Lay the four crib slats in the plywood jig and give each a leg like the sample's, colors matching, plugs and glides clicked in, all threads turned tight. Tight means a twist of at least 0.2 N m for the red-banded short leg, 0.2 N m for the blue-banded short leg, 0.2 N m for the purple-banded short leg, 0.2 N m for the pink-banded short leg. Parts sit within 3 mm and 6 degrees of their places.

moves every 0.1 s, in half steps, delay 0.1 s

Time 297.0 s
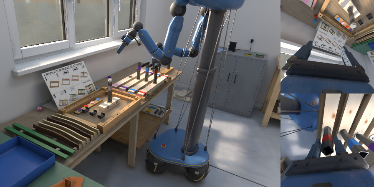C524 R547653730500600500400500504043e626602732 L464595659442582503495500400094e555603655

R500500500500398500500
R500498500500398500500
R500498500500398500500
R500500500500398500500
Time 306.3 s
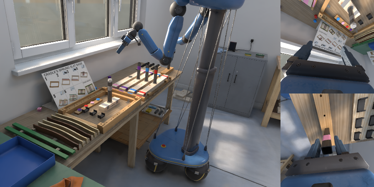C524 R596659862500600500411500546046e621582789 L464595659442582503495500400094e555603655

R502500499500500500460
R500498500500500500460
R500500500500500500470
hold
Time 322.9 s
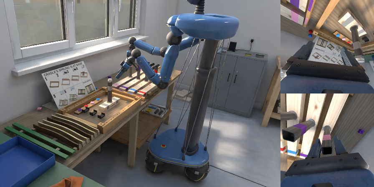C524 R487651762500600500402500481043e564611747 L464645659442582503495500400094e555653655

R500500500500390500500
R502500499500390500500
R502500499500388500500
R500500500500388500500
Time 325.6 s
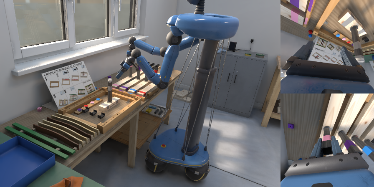C524 R487651762500600500600500501030e563610747 L464645659442582503495500400094e555653655

R500500500501548502500
R500500500500590500500
R500500500500608500500
R500500500500612500500
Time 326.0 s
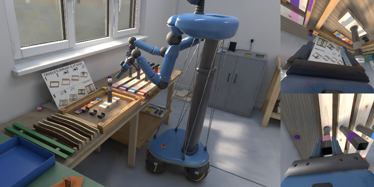C524 R487651762500600499594500466029e564611747 L464645659442582503495500400094e555653655

R500500500500612500500
R500500500500610500500
R500500500500610500500
R500500500500612500500
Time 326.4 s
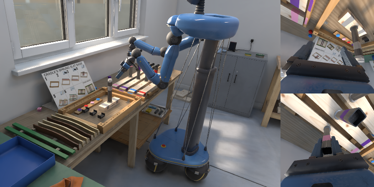C524 R487651761500600499526500403029e564611747 L464645659442582503495500400094e555653655

R501500502500612500500
R501500502500612500500
R500500500500612500500
R500500500500612500500
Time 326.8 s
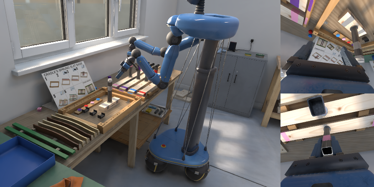C524 R487651761499600500453500412029e564611747 L464645659442582503495500400094e555653655

R501500502500612500500
R501502502500612500500
R501502502500612500500
R501502502500612500500
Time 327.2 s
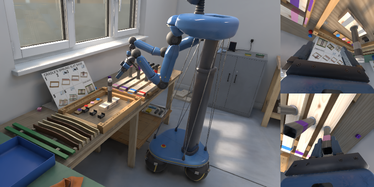C524 R487651761499600500403500478029e564611747 L464645659442582503495500400094e555653655

R501502502500612500500
R501502502500612500500
R501502502500612500500
R501502502500612500500
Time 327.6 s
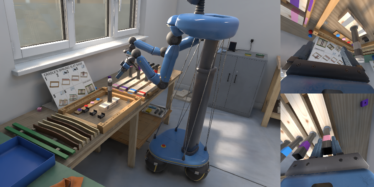C524 R487651761500600500426500567029e564611747 L464645659442582503495500400094e555653655

R501502502500612500500
R501502502500604500514
R501502502500566500500
hold
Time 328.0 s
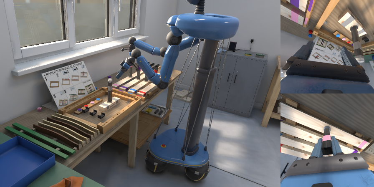C524 R487651762500600500489500599029e564611747 L464645659442582503495500400094e555653655

R500500500
R499498498500492500500
R501498497500452500500
R502498499500410500500
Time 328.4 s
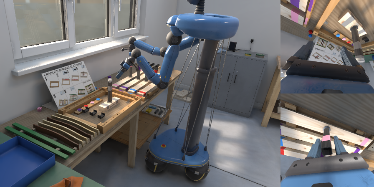C524 R487652762500600500492500600043e564611747 L464645659442582503495500400094e555653655

R500500500500392500500
R500500500498388501500
R500498500498388501500
R500498500500388500500
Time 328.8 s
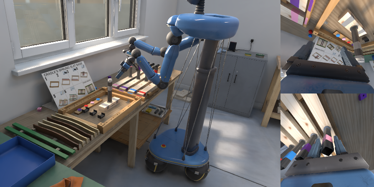C524 R487652762500600500422500562043e564611747 L464645659442582503495500400094e555653655

R500500500500388500500
R500500500500388500500
R500500500500388500500
R502500499500388500500
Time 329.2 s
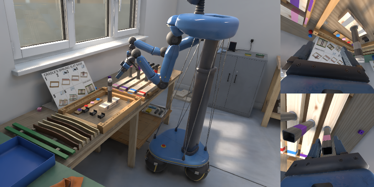C524 R487652762500600500400500492043e564611747 L464645659442582503495500400094e555653655

R502498499500388500500
R500498500500388500500
R500498500500390500500
R500500500500388500500
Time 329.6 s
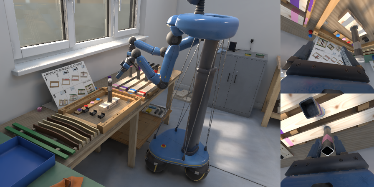C524 R487652762500600500441500419043e564611747 L464645659442582503495500400094e555653655

R500500500500388500500
R500500500500388500500
R500500500500388500500
R502500499500388500500
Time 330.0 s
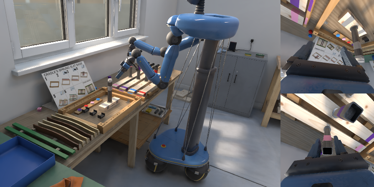C524 R487652762500600500533500405043e564611747 L464645659442582503495500400094e555653655

R502498499500388500500
R500498500500388500500
R500500500500388500500
R500500500500396500500
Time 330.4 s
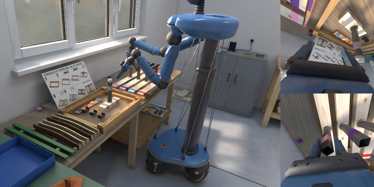C524 R487651762500600500593500463043e564611747 L464645659442582503495500400094e555653655

R500500500500436500500
hold
hold
hold
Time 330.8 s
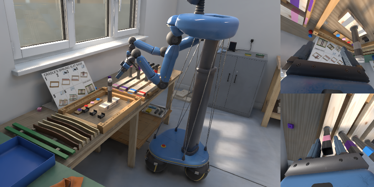C524 R487652762500600500600500501043e563611747 L464645659442582503495500400094e555653655

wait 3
R502500499500500500460
R502500499500500500460
R500498500500500500460
R500498500500500500460
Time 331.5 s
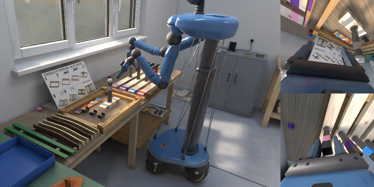C524 R487652761501600500600499501041e564611747 L464645659442582503495500400094e555653655

hold
hold
R501498502500524500500
R501498502500570500500
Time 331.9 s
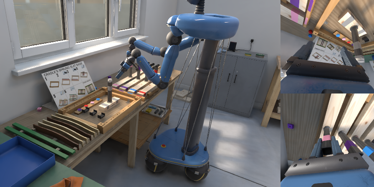C524 R487652761500600500600500501029e564611747 L464645659442582503495500400094e555653655

R500498500500602500500
R500498500500610500500
R501498502500612500500
R501498502500612500500
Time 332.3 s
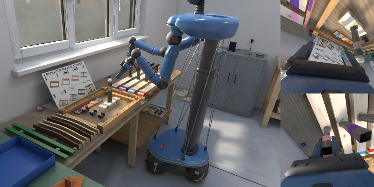C524 R487652761500600499572499430029e564611747 L464645659442582503495500400094e555653655

R500498500500612500500
R500498500500612500500
R500498500500612500500
R500498500500612500500
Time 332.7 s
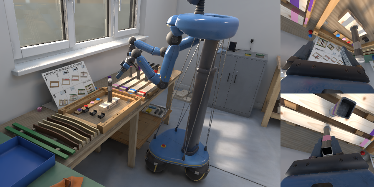C524 R487652762500600499494499400029e564611747 L464645659442582503495500400094e555653655

R500498500500612500500
R500498500500612500500
R502498499500612500500
R502498499500612500500
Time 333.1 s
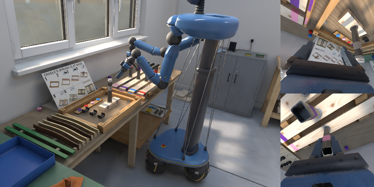C524 R487652762500600500421500439029e564611747 L464645659442582503495500400094e555653655

R500498500500612500500
R500498500500612500500
R500498500500612500500
R500498500500612500500
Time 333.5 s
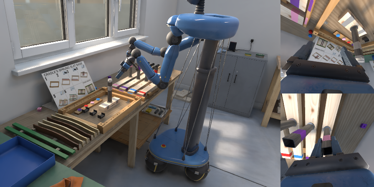C524 R487652762500600500400500510029e564611747 L464645659442582503495500400094e555653655

R500498500500612500500
R502498499500612500500
R502498499500612500500
R500498500500612500500
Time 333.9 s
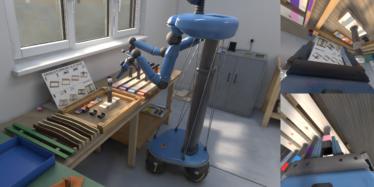C524 R487652762500600500451500587029e564611747 L464645659442582503495500400094e555653655

R500498500500586500514
R500498500500540500500
R500498500500510500500
hold
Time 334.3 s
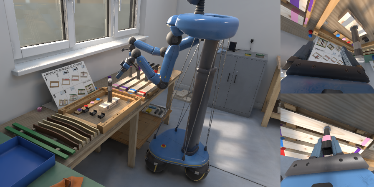C524 R487652762500600500499500600036e564611747 L464645659442582503495500400094e555653655

hold
hold
R502500499500474500500
R502500499500428500500
R500500500500398500500
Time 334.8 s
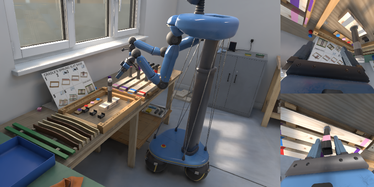C524 R487652762500600500491500600043e564611747 L464645659442582503495500400094e555653655

R500498500500390500500
R500498500500390500500
R500500500500388500500
R500500500500388500500
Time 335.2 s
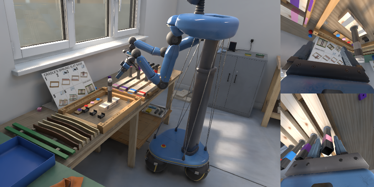C524 R487652762500600501422500562043e564611747 L464645659442582503495500400094e555653655

R500498500500388500500
R500498500500388500500
R502500499499388498500
R502500499499388498500
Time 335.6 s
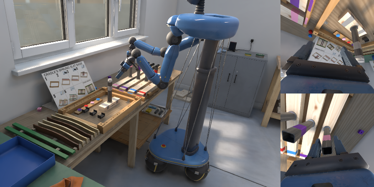C524 R487652762499600500400500492043e564611747 L464645659442582503495500400094e555653655

R500498500500388500500
R500500500500388500500
R500500500500388500500
R500498500500388500500
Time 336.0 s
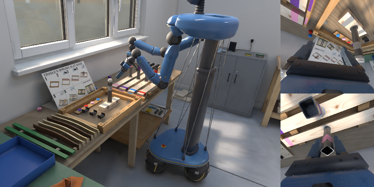C524 R487652762500600500450500413043e564611747 L464645659442582503495500400094e555653655

R500498500500390500500
R502500499500388500500
R502500499500388500500
R500500500500388500500
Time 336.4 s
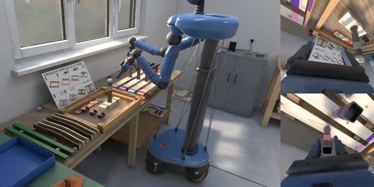C524 R487652762500600500522500402043e564611747 L464645659442582503495500400094e555653655

R500500500500388500500
R500500500500388500500
R500500500500388500500
R500498500500414500500
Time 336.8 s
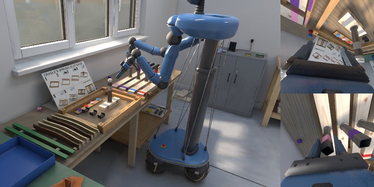C524 R487652762500600500593500463043e564611747 L464645659442582503495500400094e555653655

R503498501500460500500
hold
R500500500
hold
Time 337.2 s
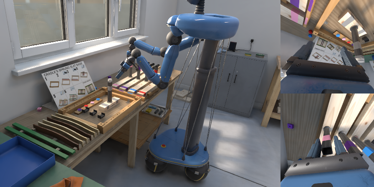C524 R487652762500600500600500501043e564611747 L464645659442582503495500400094e555653655

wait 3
R500500500500500500460
R500500500500500500460
R500498500500500500460
hold
R502500499500500500466
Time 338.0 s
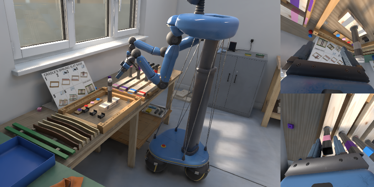C524 R487652762500600500600500501034e564611747 L464645659442582503495500400094e555653655

hold
R500500500500526500500
R500500500500570500500
R500500500500600500500
